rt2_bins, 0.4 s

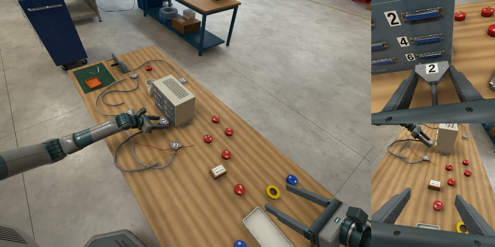R 629 -485 297, 27 74 -62, 94 -35 0, 100. L 806 156 48, 77 -27 -58, -33 -94 1, 69. Camera 300 -311 878, 54 33 -77, 56 -83 4

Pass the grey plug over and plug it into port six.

0 128 128 128 128 128 128 56 129 128 128 128 128 128 137
